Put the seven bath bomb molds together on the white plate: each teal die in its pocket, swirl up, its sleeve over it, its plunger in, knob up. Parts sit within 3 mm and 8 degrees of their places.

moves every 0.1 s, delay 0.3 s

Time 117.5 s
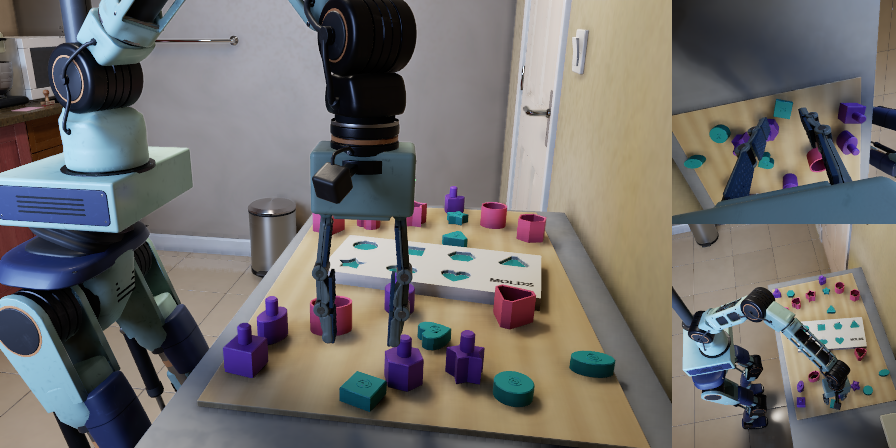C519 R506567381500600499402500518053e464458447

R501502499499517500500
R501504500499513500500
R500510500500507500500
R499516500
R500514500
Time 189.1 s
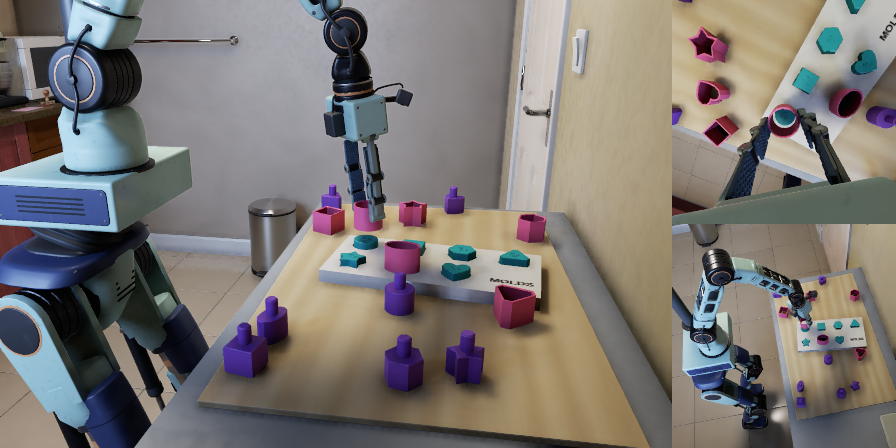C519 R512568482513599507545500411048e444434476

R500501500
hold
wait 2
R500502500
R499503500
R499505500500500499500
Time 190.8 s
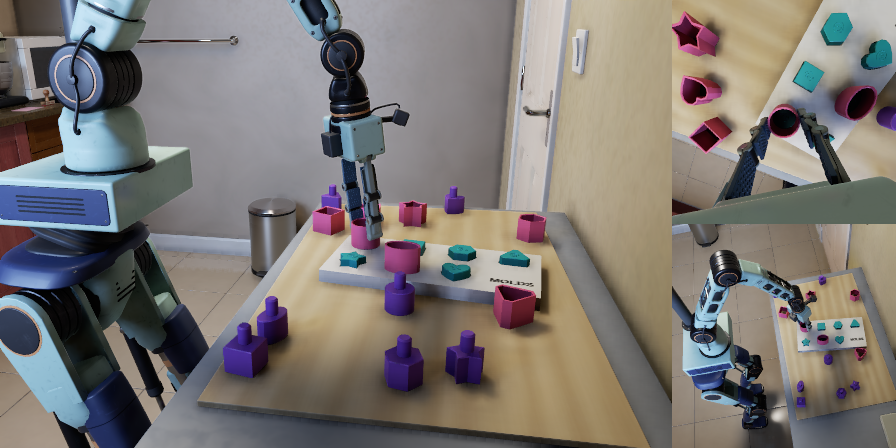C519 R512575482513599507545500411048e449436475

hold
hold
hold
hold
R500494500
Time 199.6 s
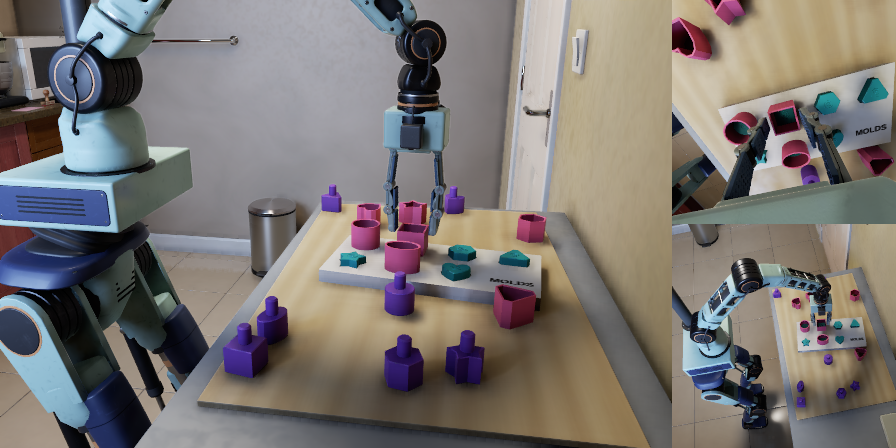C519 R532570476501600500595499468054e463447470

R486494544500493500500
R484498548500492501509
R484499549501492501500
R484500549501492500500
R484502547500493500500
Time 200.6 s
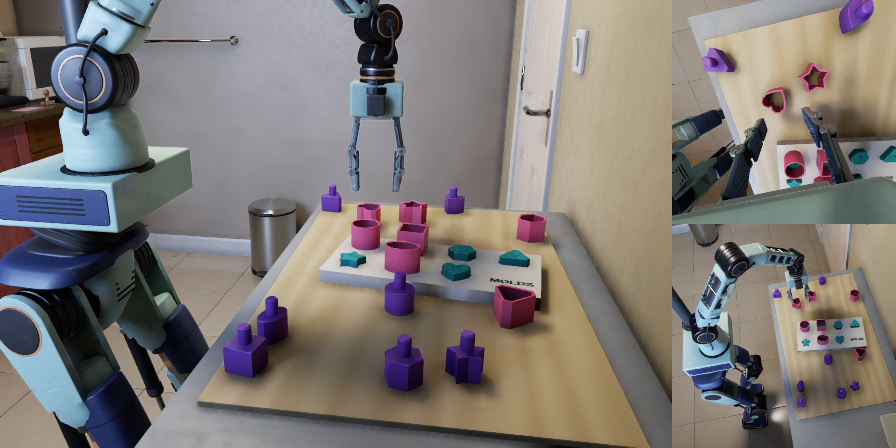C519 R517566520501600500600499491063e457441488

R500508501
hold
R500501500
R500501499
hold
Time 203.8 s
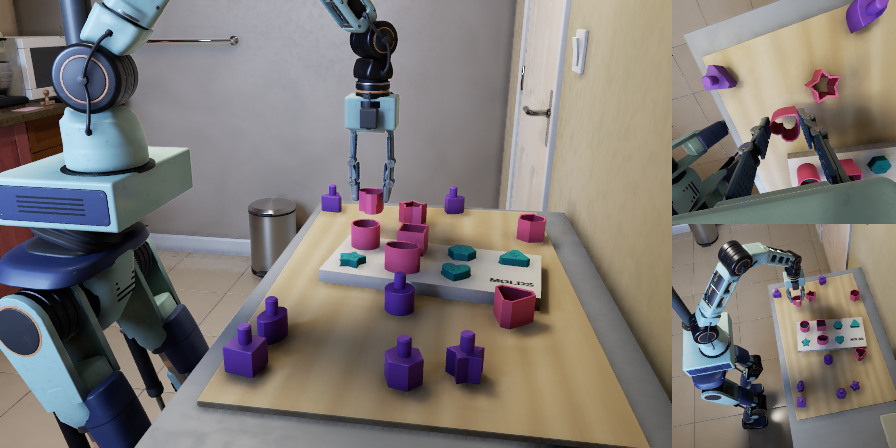C519 R517570520500600501596500474046e458442489

R507491482500519500500
R508493481500518500500
R508494481500518500500
R508495481499519500500
R508496480499519500500
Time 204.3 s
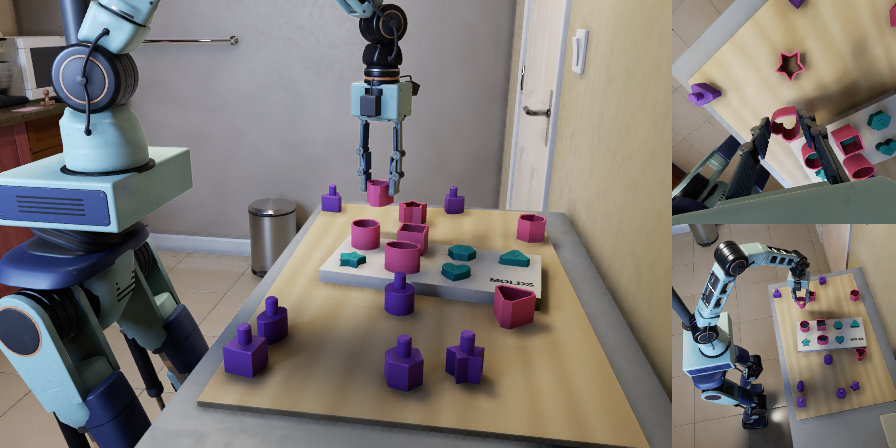C519 R521564511500600501581500441046e456440488

R508497480500518500500
R508497480500518499500
R508498480500518499500
R508498481500518500500
R508499480500519500500
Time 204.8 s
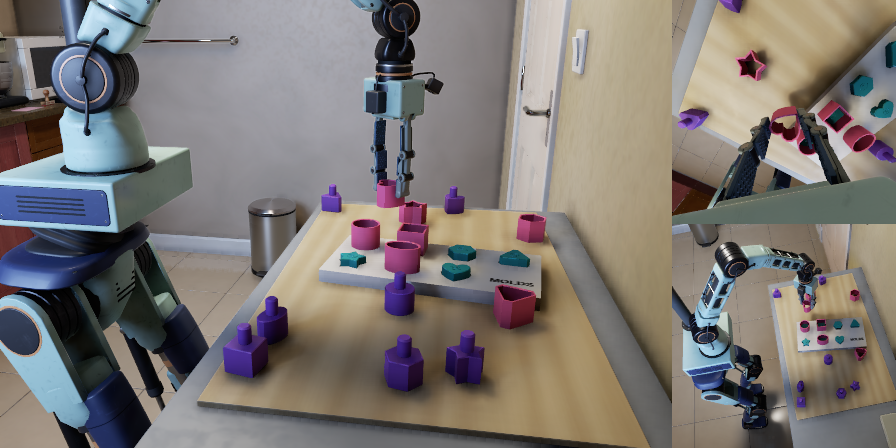C519 R526562500501600500556500417046e456440486

R508499480499519500500
R508499481499518500500
R508499481500518500500
R508500480500519499500
R508500479500519500500
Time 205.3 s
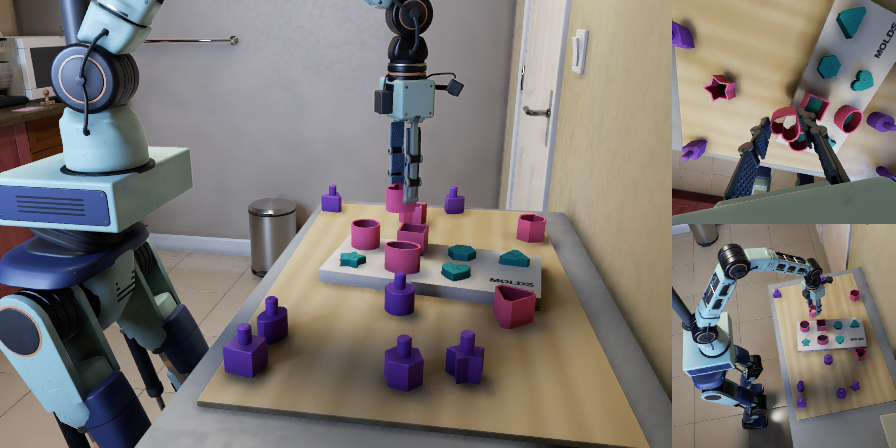C519 R530561489501600500524500403046e457442484

R508500480500518500500
R508500480499518500500
R508500480499519499500
R508500481500519499500
R508500480500518500500
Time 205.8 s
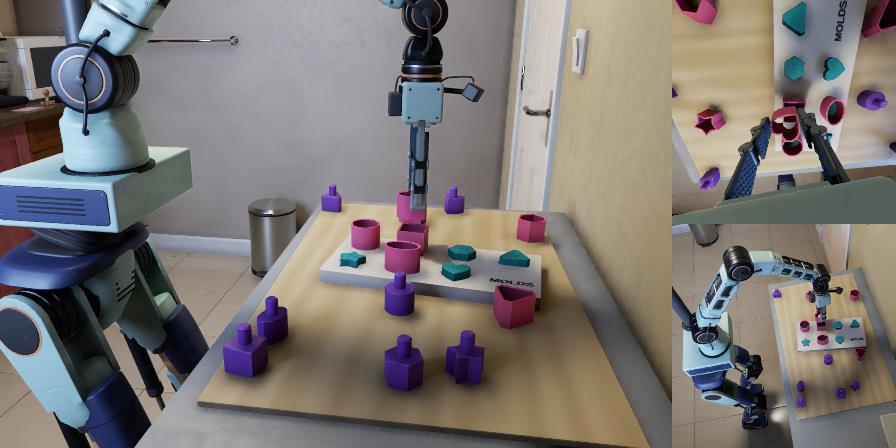C519 R534561478500600500488500401046e460444483

R508500480500518500500
R508500480500518500500
R508500481500518500500
R508500480499519499500
R508501480499519499500
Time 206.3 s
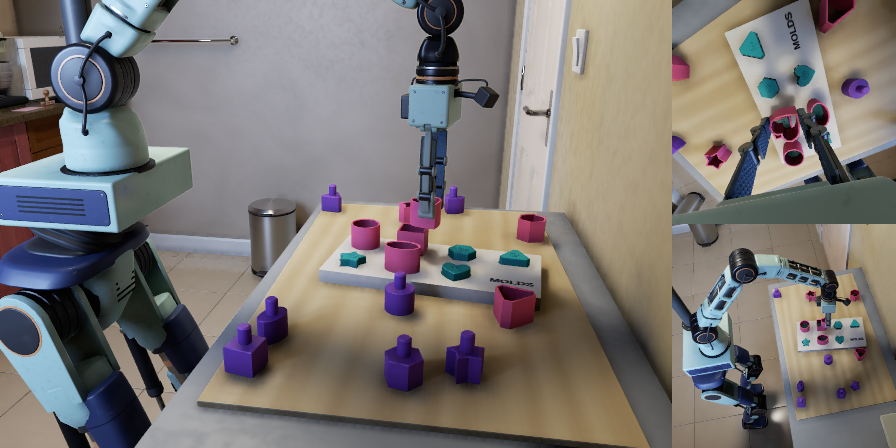C519 R539561467500600500455500411046e464447481

R508502481500518500500
R508503480500518500500
R508505481500518500500
R508507480499517499500
R507511484499513499500
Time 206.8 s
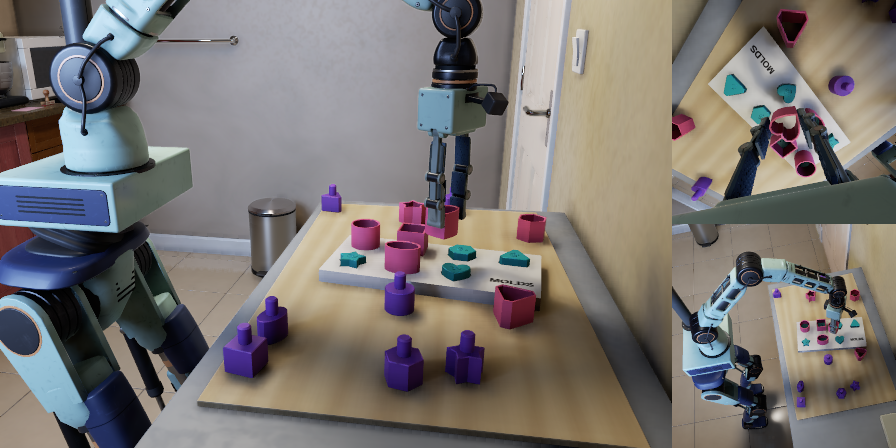C519 R543562457500600500427500432046e468451478

R504514489500508500500
R502513494500504500500
R501509497
R500504500
R500502500
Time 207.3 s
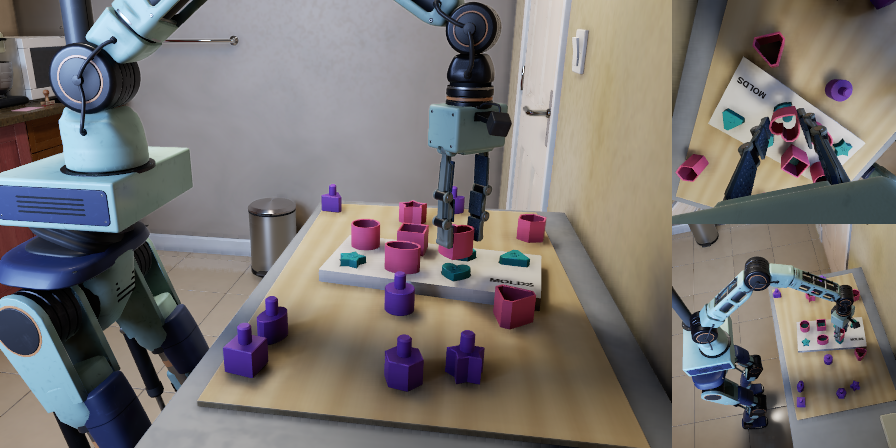C519 R546568449500600499414500449046e473457476

R500501500
hold
hold
hold
R500503501501500500500
R501505501501500499500
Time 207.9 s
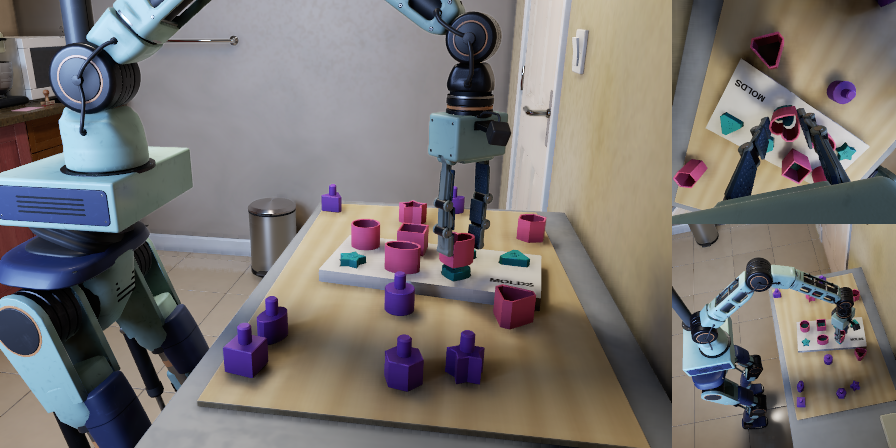C519 R546570449501600499414500449046e473457476

R501506501
R500505501
R499505500
R500505500
R500506500
R500506500
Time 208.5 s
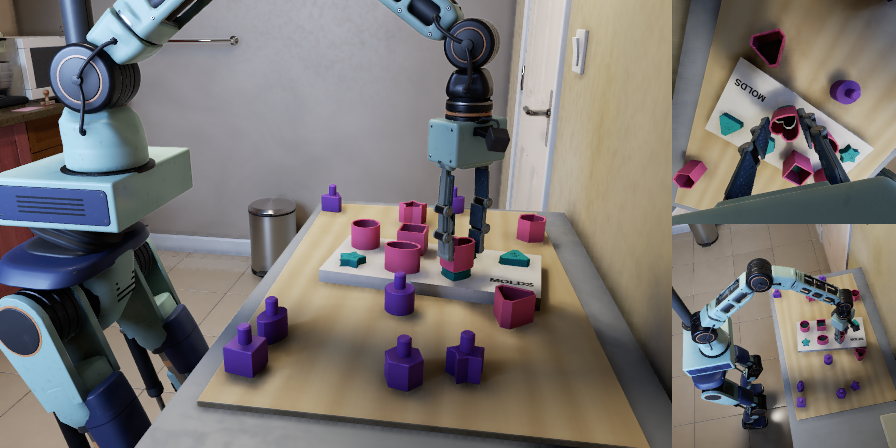C519 R546572449501600500414501449046e474458476

R500505500
R500504500
hold
hold
R500500500500500500511
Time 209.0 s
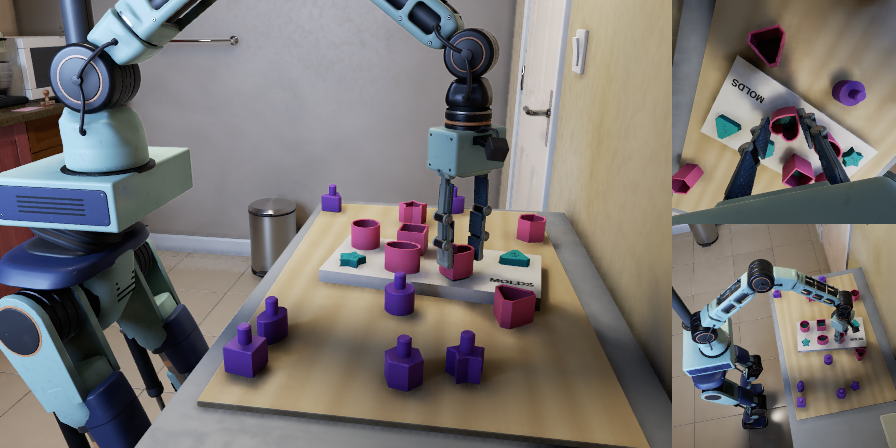C519 R546575449501600500414501449046e475459475

hold
hold
hold
R500499500
R500494500
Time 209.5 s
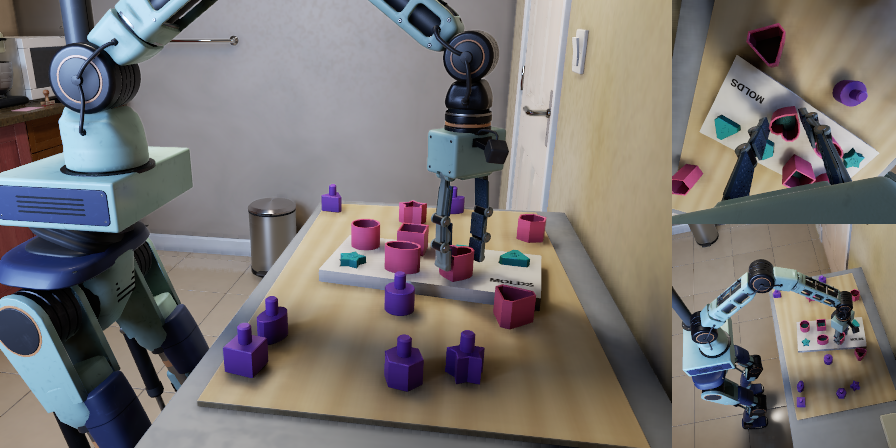C519 R546575449501600500414501449057e475459475

R500488499
R502481495500502500500
R505479490500505500500
R509484484501510500500
R513490479501515500506
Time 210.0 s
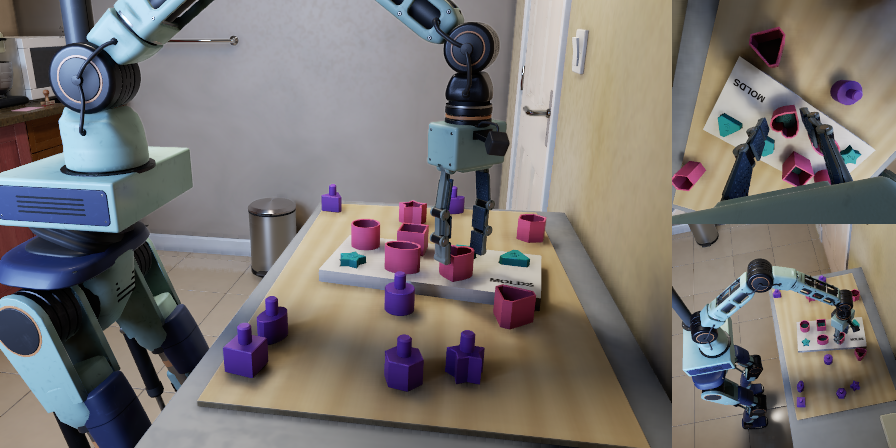C519 R546570449502600500413501450057e474458475

R514496475500518500500
R514498474500518500500
R514500474500517500500
R515502473500518500500
R514506475500516500500
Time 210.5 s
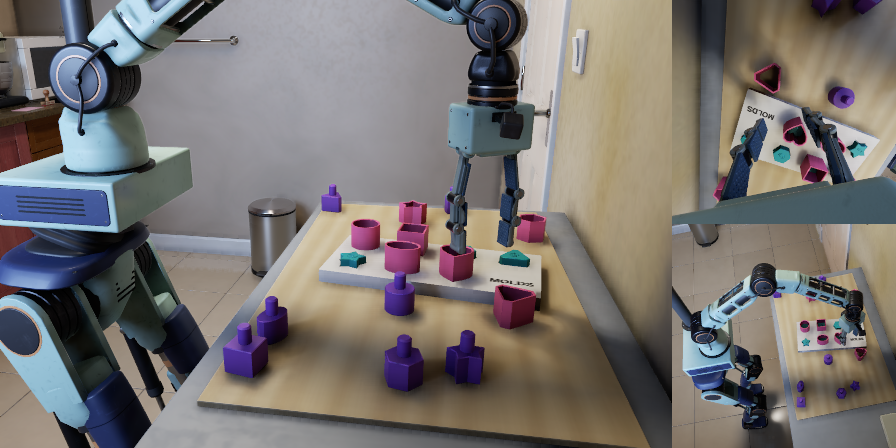C519 R552565438501600500404501472063e476462472

R513509477500514499500
R509512484500509499500
R505513492500504499500
R502510498
R501507500
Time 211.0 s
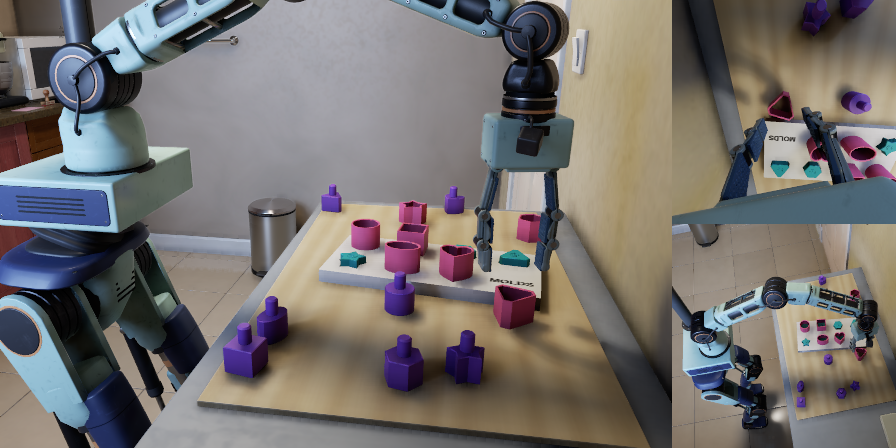C519 R559569424501600501400501502063e483477463

hold
hold
R500500500
hold
hold
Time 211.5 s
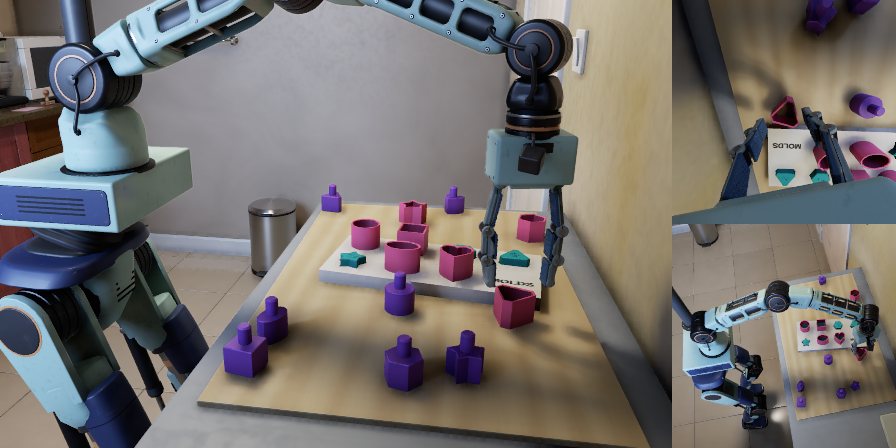C519 R560572424502600501400502503063e484478463

R499506500500501501500
R499513500
R500518500499500501500
R500517500
R501512500500500500500
R500507500
R500503500
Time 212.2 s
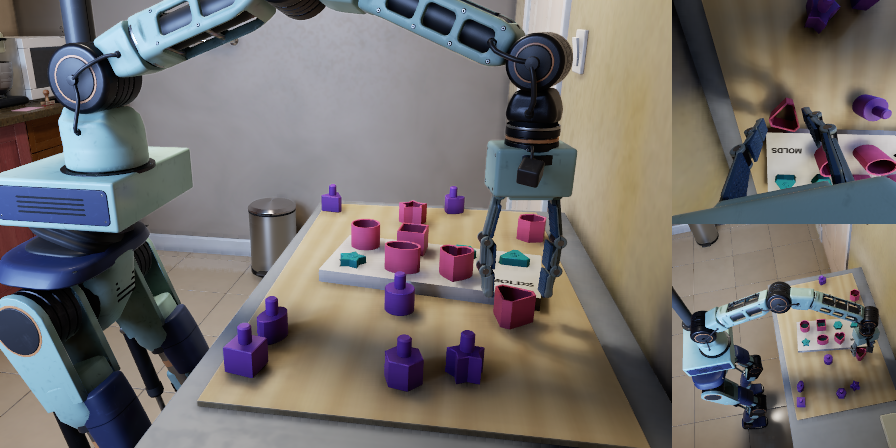C519 R560578424500600500400500503063e485482462

hold
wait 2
R500500500500500500460
R500500500500500500460
R500500500500500500460
R500500500500500500460
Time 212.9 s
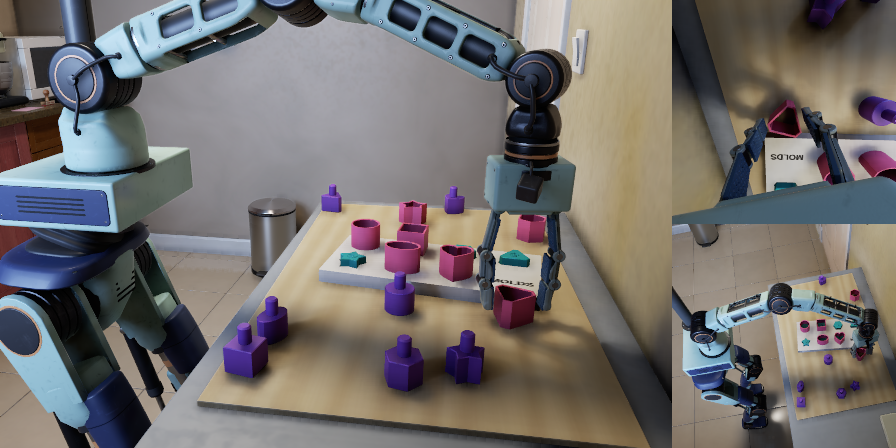C519 R560580424500600500400500504063e486483462

R500500500500500500460
R500500500500500500490
R500496500500500500490
R500490500500499500490
R500483502500495500500
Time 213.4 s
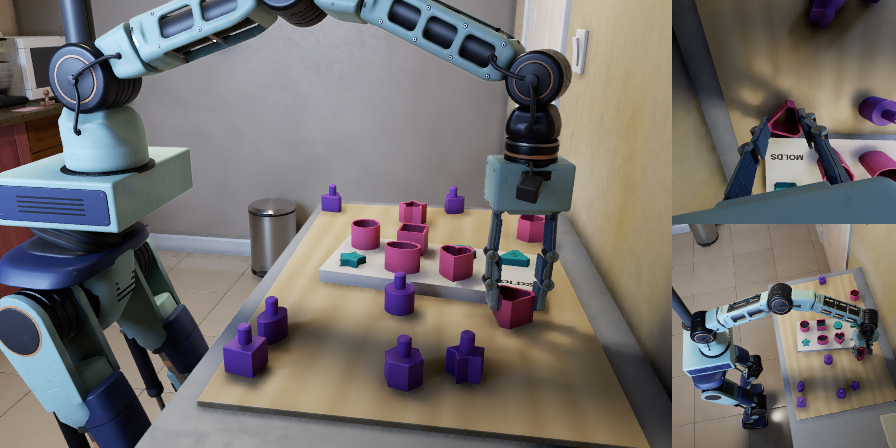C519 R560580424500600500400500504046e486483462

R501478504500490500500
R503476508500485500500
R503479511500483501500
R504483514500482501500
R505486517500481500500
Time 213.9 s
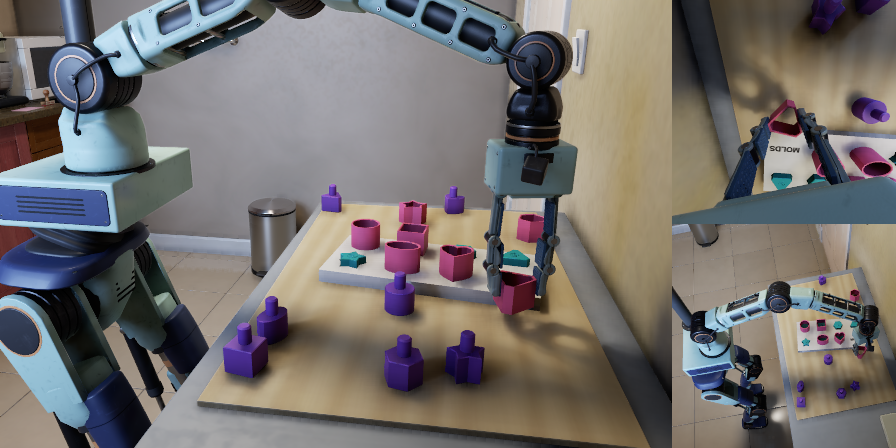C519 R560572425501600500400501493046e484478463

R505489519500481500500
R505492520501481501500
R507494522501481501500
R506497522500482500500
R506498523500481500500
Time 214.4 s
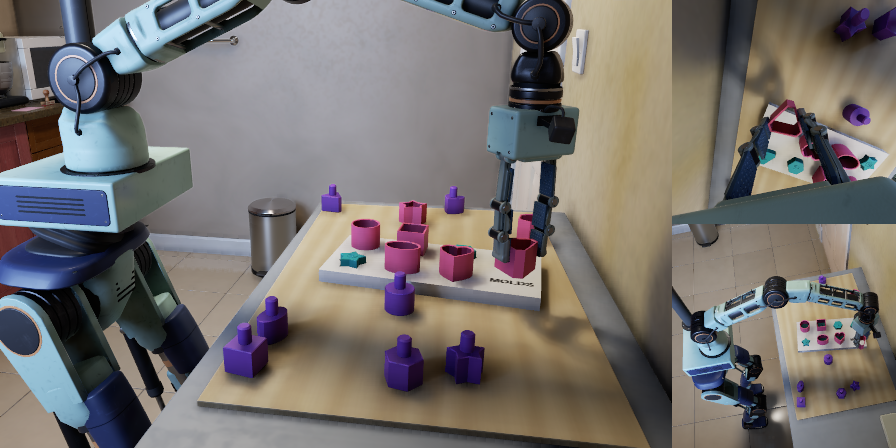C519 R563564434500600500409500459046e483475466

R506499522500481500500
R507501522501481500500
R507501522501481500500
R506501522500482500500
R506502523500481500500
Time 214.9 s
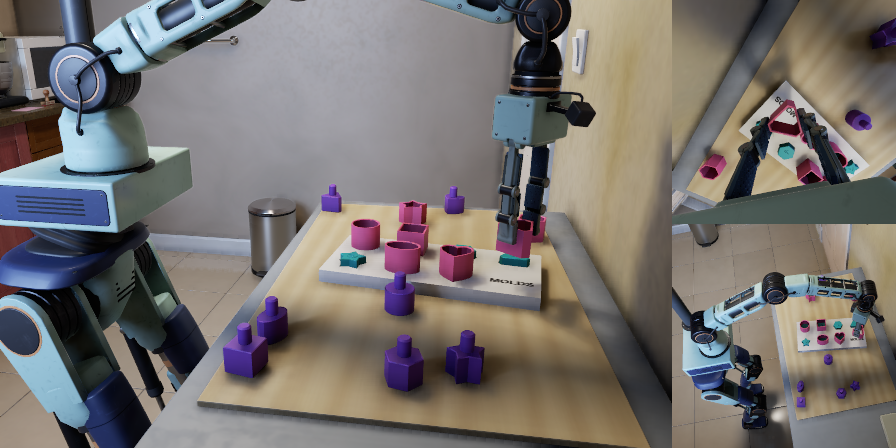C519 R566563445500600500427500432046e484475470

R506503523500482500500
R506505522500483500500
R505508518500486500500
R504513514500492500500
R502513508500497500500
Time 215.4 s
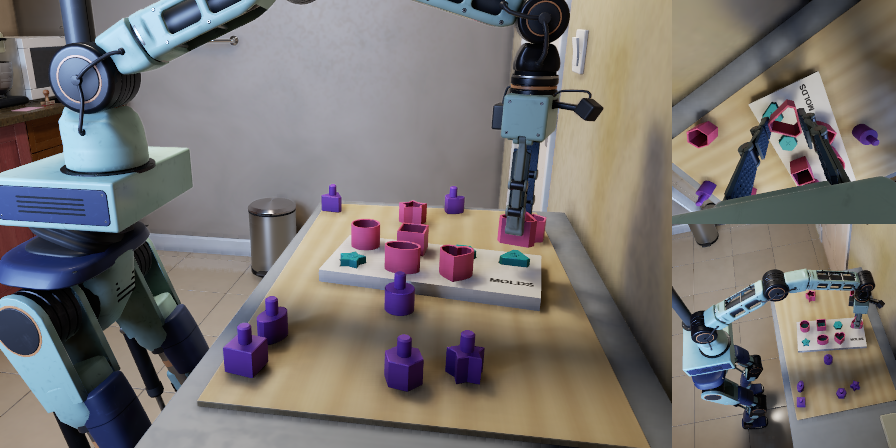C519 R570564458500600500458500409046e486477475

R501509503
R500504500
R500502499
hold
R500501500
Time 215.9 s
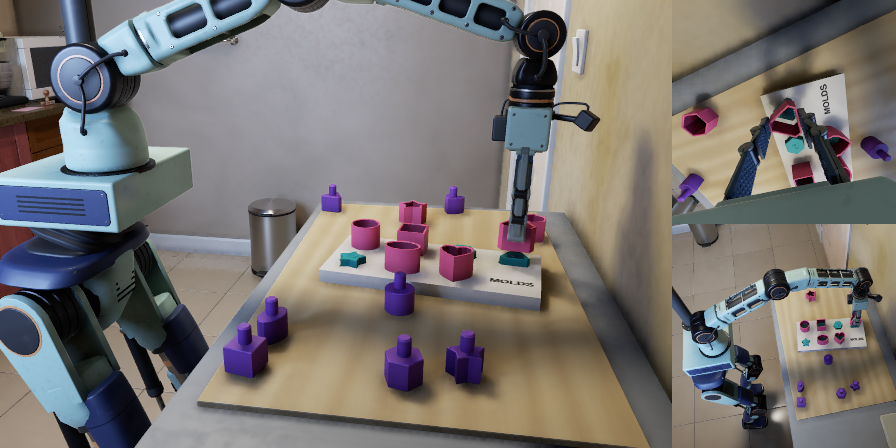C519 R571569463499600500468500405046e487479477

hold
hold
hold
R500501500501499499500
R499503500502499499500
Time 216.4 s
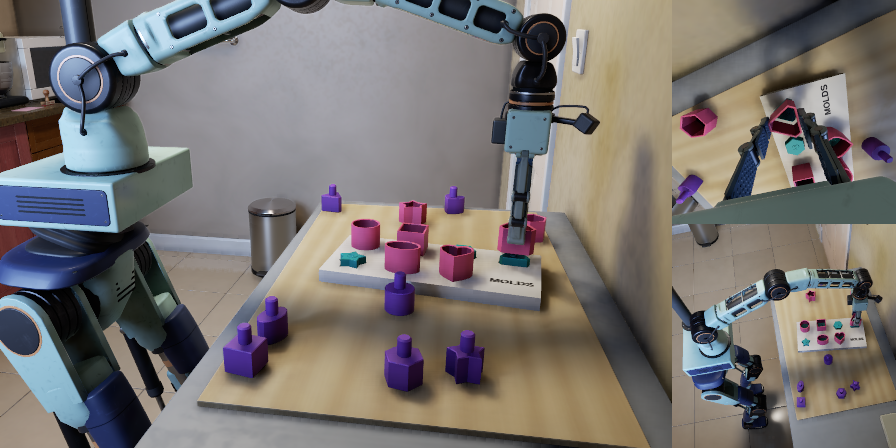C519 R571570463499600500468500405046e487480476

R499504500501499499500
R500505500
R501505500
R500505500
R500505500
R500506500
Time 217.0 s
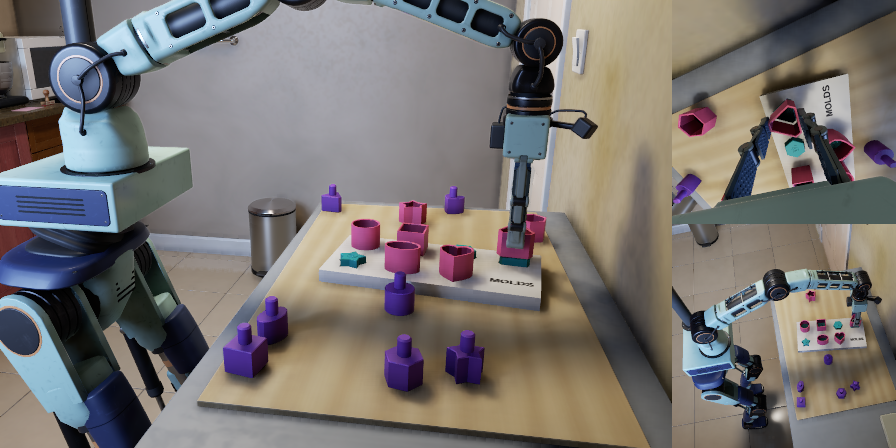C519 R571572463501600501469502405046e487479476

R500506500
R500505500
hold
hold
hold
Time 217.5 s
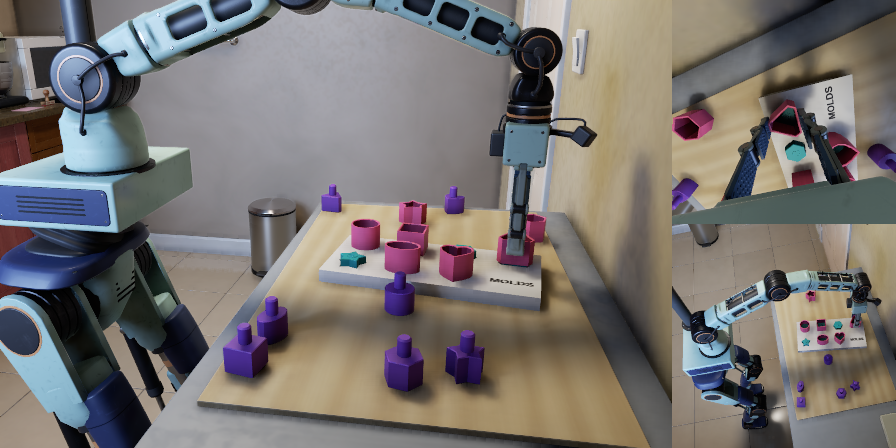C519 R571575463501600501469502405046e487480476

hold
R500500500501500500511
hold
R500500500500500500500
hold
R500497500
R500491500
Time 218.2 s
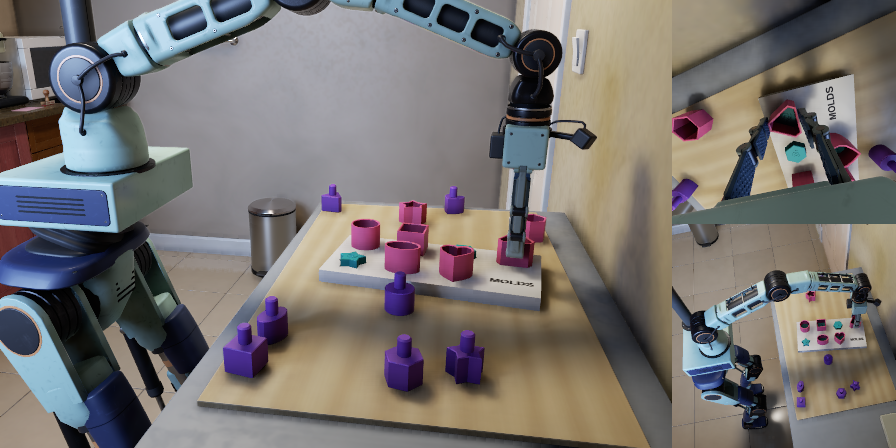C519 R571575463501600502469502405057e487480475

R500484501
R501478503
R506479511500497499500
R512484524499493497500
R517491537498490495500
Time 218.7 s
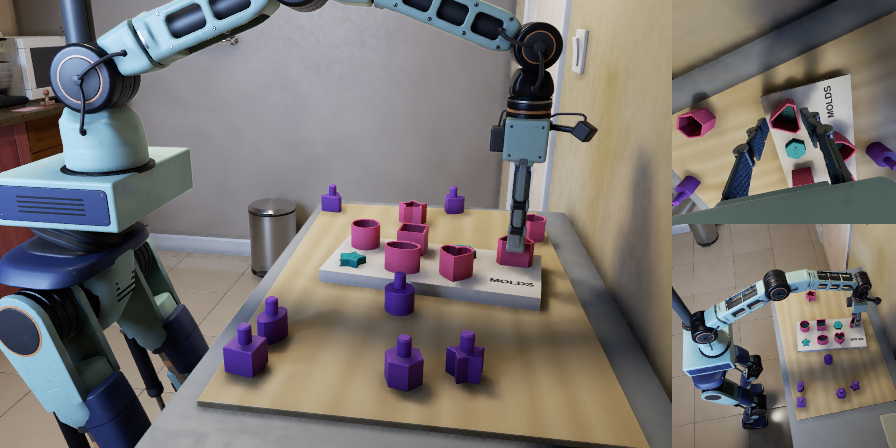C519 R571571463501600502469502405057e487479476

R521495545498487493500
R523498547499485493505
R524501548499485493500
R522504544499486493500
R520508542500487493500
